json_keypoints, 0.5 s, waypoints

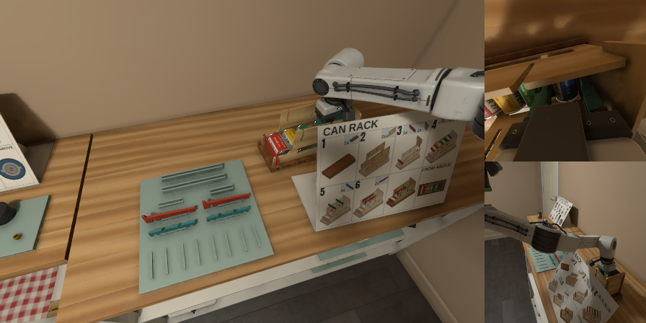R 879 -337 92, -2 -14 -99, -12 -98 15, 58. Base. Camera 510 162 605, 56 -27 -79, -43 -90 0
{"arm": {"points": [880.6, -320.1, 210.8, 883.4, -299.4, 86.4, 874.2, -375.5, 97.7]}, "base": [0.0, 0.0, 0.000]}

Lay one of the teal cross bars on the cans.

{"arm": {"points": [869.7, -285.0, 317.6, 869.8, -261.5, 193.7, 870.7, -338.5, 203.4]}}
